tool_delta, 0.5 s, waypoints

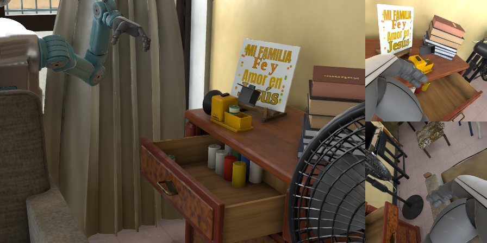R -526 257 1435, 90 35 26, 10 42 -90, 96, tips 15 -12 123, 21 106 124, 4 106 125. L -172 306 1827, 0 50 -87, -99 -13 -8, 92, tips 15 7 124, 21 -100 125, 4 -101 125. Camera 721, 1 30 95, 100 -2 0

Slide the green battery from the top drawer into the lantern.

R500500500 L474462539496467501467t500484500i500513500m500513500
